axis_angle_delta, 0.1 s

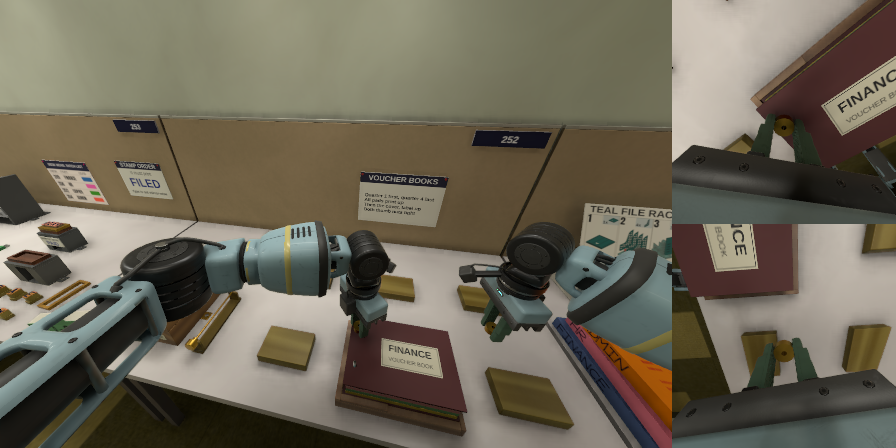R 549 -239 911, 0 0 -100, 98 18 0, 25. L 528 33 868, 0 0 -100, -77 -63 0, 25. Base. Head 12 31. Camera 201 19 1336, 84 18 -52, 21 -98 0

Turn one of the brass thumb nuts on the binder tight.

right position: 0.0 0.0 0.0; gripper: 0.0
left position: 0.0 0.0 0.0; rotation: -0.44 -0.09 0.89 1.1; gripper: 3.5
head: 0.1 -0.1
